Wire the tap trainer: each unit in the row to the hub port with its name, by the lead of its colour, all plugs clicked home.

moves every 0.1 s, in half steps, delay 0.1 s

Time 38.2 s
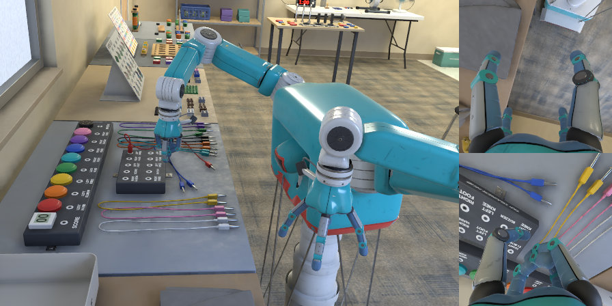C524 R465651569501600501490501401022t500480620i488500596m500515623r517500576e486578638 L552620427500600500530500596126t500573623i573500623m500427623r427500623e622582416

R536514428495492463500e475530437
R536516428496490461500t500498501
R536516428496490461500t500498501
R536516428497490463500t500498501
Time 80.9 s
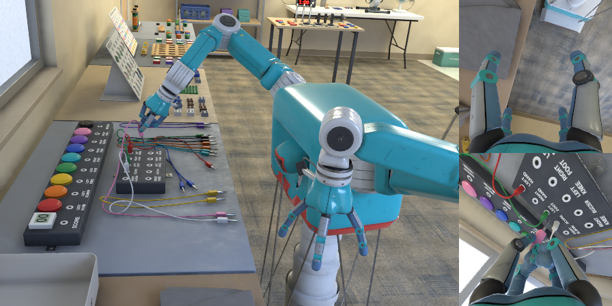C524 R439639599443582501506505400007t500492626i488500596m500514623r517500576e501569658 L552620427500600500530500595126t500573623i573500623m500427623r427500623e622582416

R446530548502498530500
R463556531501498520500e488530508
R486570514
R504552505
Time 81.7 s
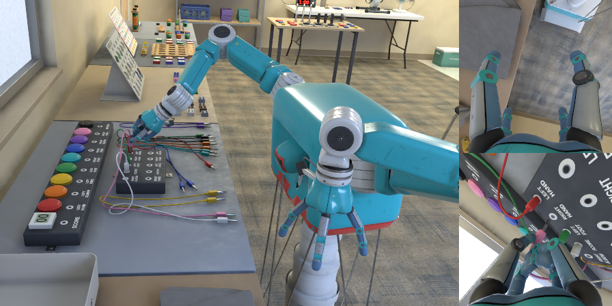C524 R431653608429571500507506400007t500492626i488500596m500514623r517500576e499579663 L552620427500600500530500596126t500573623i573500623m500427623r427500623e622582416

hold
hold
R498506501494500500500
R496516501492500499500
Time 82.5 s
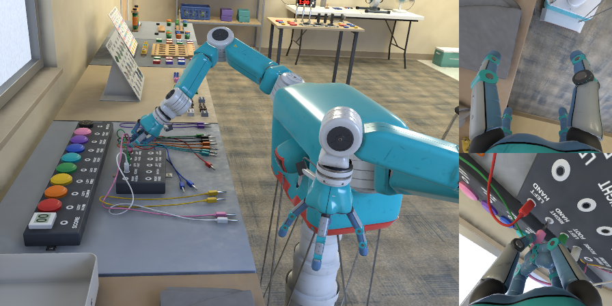C524 R430658608430572497507502400007t500492626i488500596m500514623r517500576e499581663 L552620427500600500530500595126t500573623i573500623m500427623r427500623e622582416

R499508498
R501510502
R501508502
R503506500
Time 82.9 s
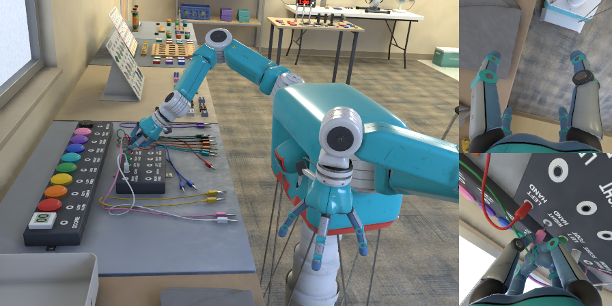C524 R430660607430572497507502400007t500492626i488500596m500514623r517500576e497582662 L552620427500600500530500595126t500573623i573500623m500427623r427500623e622582416

hold
hold
hold
R503508503
R505512506
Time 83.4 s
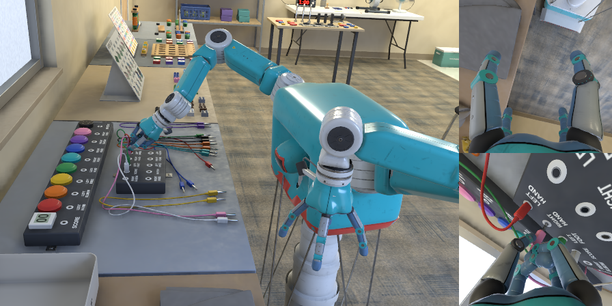C524 R430660607430571497507502400007t500492626i488500596m500514623r517500576e497583662 L552620427500600500530500596126t500573623i573500623m500427623r427500623e622582416

R500516503
R493514498
R493514498
R497518500
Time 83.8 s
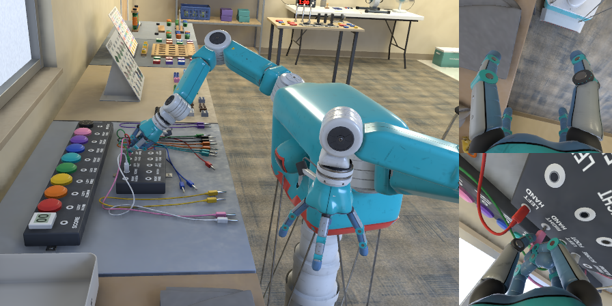C524 R429662608430571496507502400007t500492626i488500596m500513623r517500576e497584662 L552620427500600500530500596126t500573623i573500623m500427623r427500623e622582416

R503522503
R508526506
R508528506
R504526505
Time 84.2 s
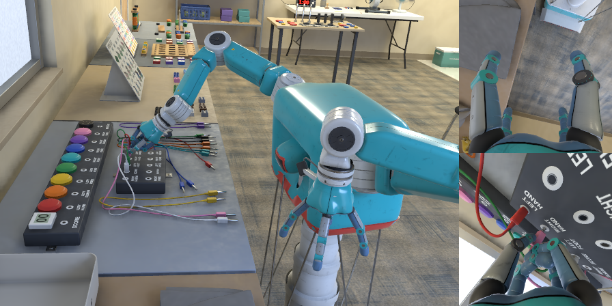C524 R430663608429571496507502400007t500493626i488500596m500513622r517500576e496585663 L552620427500600500530500595126t500573623i573500623m500427623r427500623e622582416

R498524501
R496524498
R498526501
R501530502
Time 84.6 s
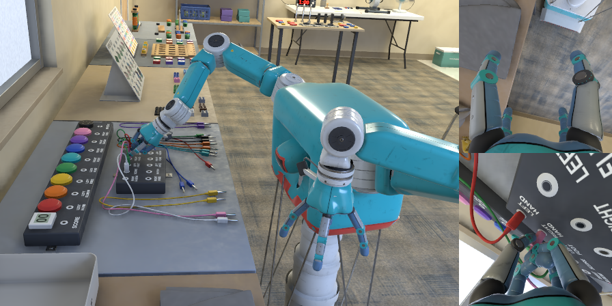C524 R430665608429570496507502400007t500492626i488500596m500513622r517500576e496586662 L553620427500600500530500596126t500573623i573500623m500427623r427500623e622582416

hold
hold
R501518502
R501508502
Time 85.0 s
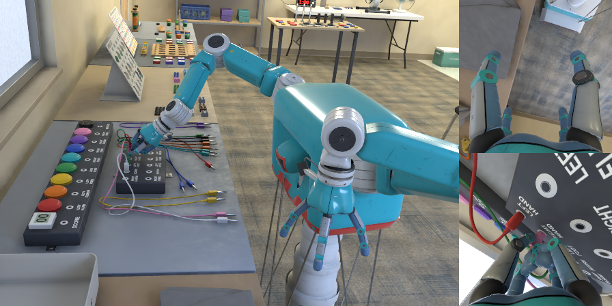C524 R430666608429570496507502400007t500492626i488500596m500513622r517500576e495587662 L553620427500600500530500596126t500573623i573500623m500427623r427500623e622582416

R501508502
hold
hold
Rt500482505m500503500
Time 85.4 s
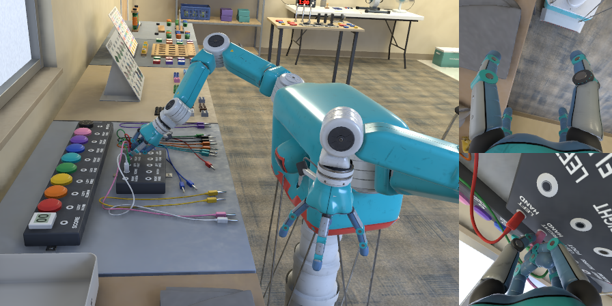C524 R430665608430571496507502400007t500492626i488500596m500513622r517500576e496586662 L552620427500600500530500596126t500573623i573500623m500427623r427500623e622582416

Rt500480503m500504500
Rt500483501m500506500
Rt500483500m500505501
Rt500485499m500501501
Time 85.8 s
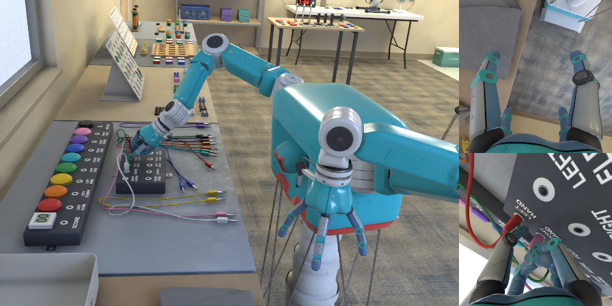C524 R430667608430572496507502400029t500475629i488500596m500517622r517500576e495587662 L552620427500600500530500595126t500573623i573500623m500427623r427500623e622582416

Rt500484498m500498500
Rt500484498m500496500
Rt500485497
R496496508t500485497
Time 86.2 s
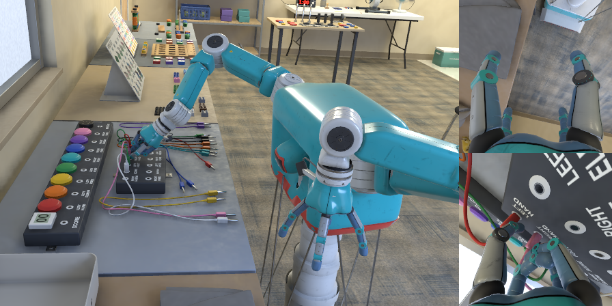C524 R430667607431572496507502400036t500467626i488500596m500516623r517500576e495587662 L552620427500600500530500595126t500573623i573500623m500427623r427500623e622582416

Rt500491497
Rt500501497
Rt500505500
Rt500504500
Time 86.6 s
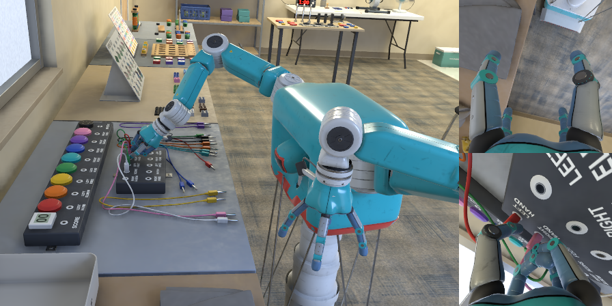C524 R430667607431572496507502400034t500467621i488500596m500515623r517500576e495587662 L552620427500600500530500595126t500573623i573500623m500427623r427500623e622582416

Rt500503500e501508504
Rt500502499m500498499e504524515
Re507534520
Rm500497498e506536516
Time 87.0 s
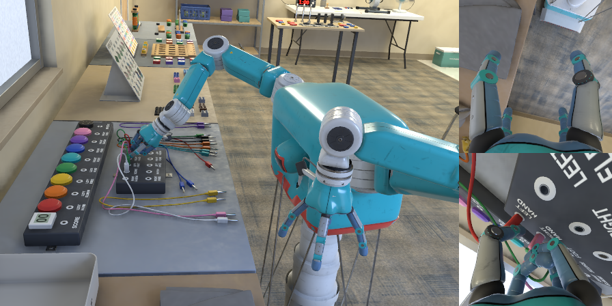C524 R430667608430572497507502400032t500471621i488500596m500516623r517500576e496589663 L552620427500600500530500595126t500573623i573500623m500427623r427500623e622582416

Rm500496498e507534518
Rm500495498e508538519
R501498504m500495498e507534515
R501498504m500494498e505522509
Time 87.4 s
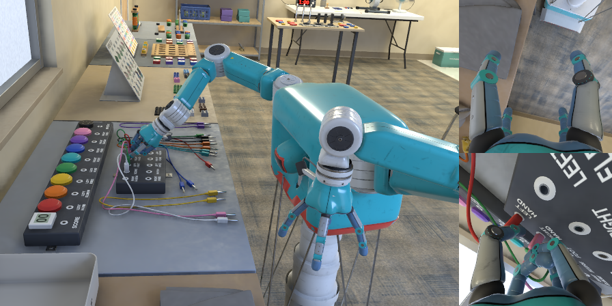C524 R430667608430572496507502400031t500471620i488500596m500515623r517500576e497596667 L552620427500600500530500596126t500573623i573500623m500427623r427500623e622582416

hold
Rm500493498
Rm500492498
Rm500492497
R504496502m500492496
R524474498
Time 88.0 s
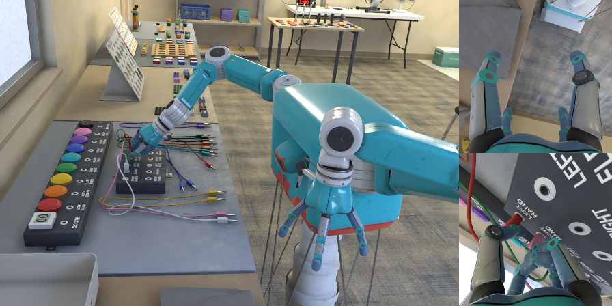C524 R430667608430572496507502400030t500471620i488500596m500515624r517500576e498599669 L552620427500600500530500596126t500573623i573500623m500427623r427500623e622582416

R550444494m500492495
R564420493500500497500m500495496
R563412494502498490500m500503501
R551420517503494479500m500506504
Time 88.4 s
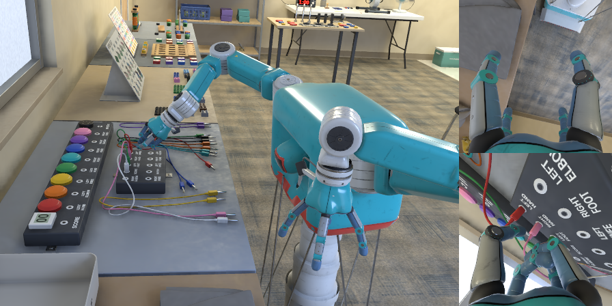C524 R438657607431572496507502400023t500471620i488500596m500508619r517500576e502594672 L552620427500600500530500595126t500573623i573500623m500427623r427500623e622582416

R542438543503492469500m500506504
R533466564501492465500m500504502
R522492573503490463500
R516508578505490462500
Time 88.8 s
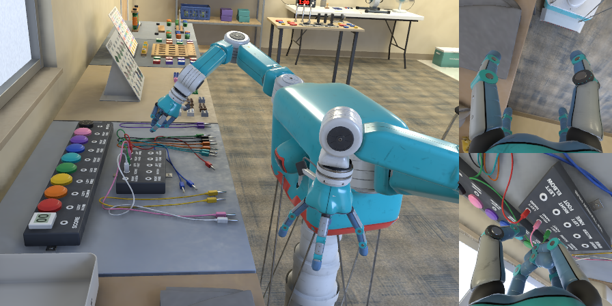C524 R448644615446584496512503401029t500471620i488500596m500514623r517500576e513585678 L552620427500600500530500595126t500573623i573500623m500427623r427500623e622582416

R515512579505490462500
R516514581505490462500
R515514579505490462500
R515514576506490464500
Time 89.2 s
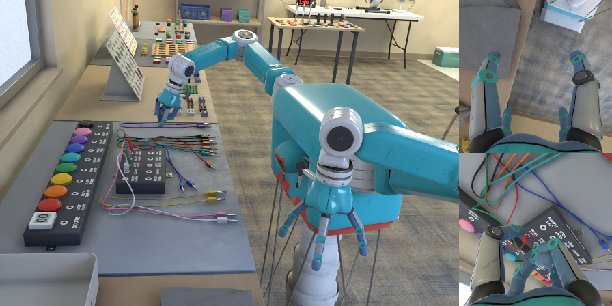C524 R451647632471596496520502402030t500471620i488500596m500515623r517500576e520585682 L552620427500600500530500595126t500573623i573500623m500427623r427500623e622582416

R515514576509490464500
R516514578509490464500
R514516578509492464500e482502491
R514516578510492463500
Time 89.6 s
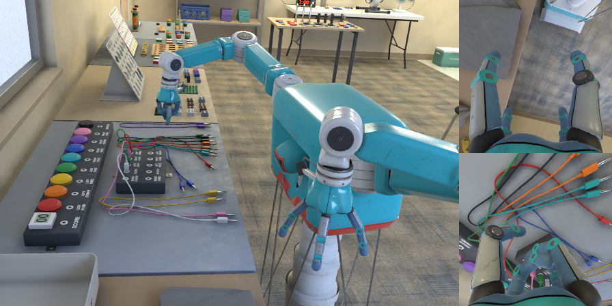C524 R454651649498600500527501404030t500471620i488500596m500515623r517500576e519586682 L552620427500600500530500596126t500573623i573500623m500427623r427500623e622582416

R514514575511490464500
R516516578511490464500
R515516579511490464500
R514516578513490466500
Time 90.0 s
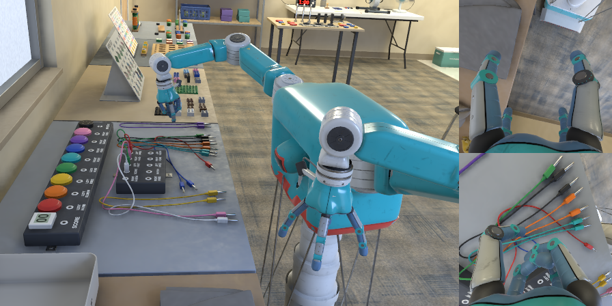C524 R457654666524597509534500406030t500471620i488500596m500515623r517500576e513588679 L552620427500600500530500596126t500573623i573500623m500427623r427500623e622582416

R515516576513492466500
R515518576514492467500
R516518578516490466500
R519522584514490467500e461534473
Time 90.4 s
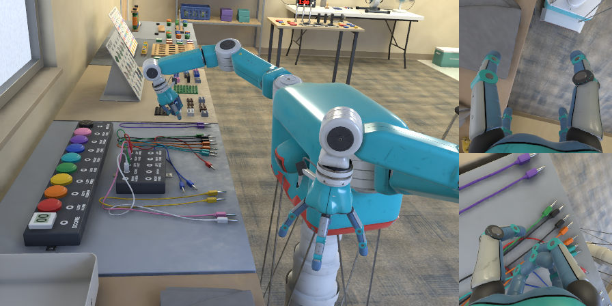C524 R460658683547586520540500408030t500471620i488500596m500515623r517500576e506593675 L552620427500600500530500596126t500573623i573500623m500427623r427500623e622582416

R521528587514492470500e465542474
R524538574510494481500e480540486
R525544557507496489500
R518530534
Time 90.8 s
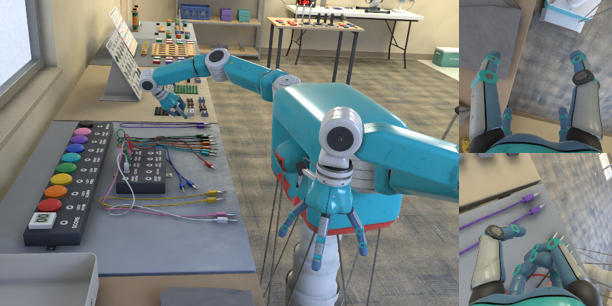C524 R465664700562572531545499411030t500471620i488500596m500515623r517500576e499602670 L552620427500600500530500596126t500573623i573500623m500427623r427500623e622582416

R507514515
R502502506
R501500502
hold
